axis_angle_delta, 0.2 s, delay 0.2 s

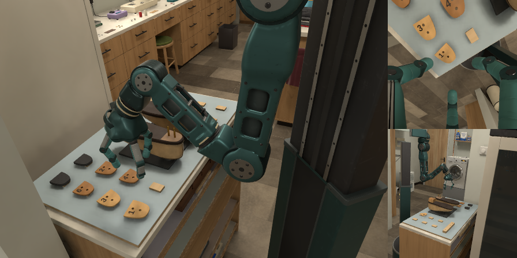R 328 -179 171, 0 0 -100, -93 36 0, 72, tips 0 -44 152, 39 22 153, -38 22 153. Base. Camera 351 427 664, -24 -79 -57, -94 33 -5

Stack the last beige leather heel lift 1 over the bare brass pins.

position: 0.9 0.9 -5.4; gripper: 7.3; thumb: 0.0 0.0 0.0; index: 0.0 0.0 0.0; middle: -0.1 0.0 0.0
base: 0.0 0.0 0.0
